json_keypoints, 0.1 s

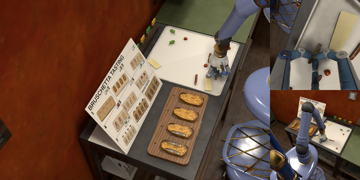R 376 -18 2, 0 0 -100, 100 1 0, 13, tips 0 -17 131, 10 7 130, -12 8 131. Base. Camera 186 1116 1309, 31 -54 -78, -90 -43 -7
{"arm": {"points": [375.4, -18.0, 122.1, 359.4, -18.4, 2.1, 392.5, -18.1, 2.2], "thumb": [0.0, -17.0, 131.1], "index": [9.9, 6.6, 130.4], "middle": [-12.2, 7.9, 130.5]}, "base": [0.0, 0.0, 0.000]}

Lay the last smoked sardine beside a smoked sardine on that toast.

{"arm": {"points": [374.6, -17.3, 127.9, 365.3, -17.6, 7.9, 385.3, -17.4, 8.0], "thumb": [0.0, -12.0, 129.1], "index": [7.1, 4.2, 128.6], "middle": [-8.2, 3.9, 128.5]}}
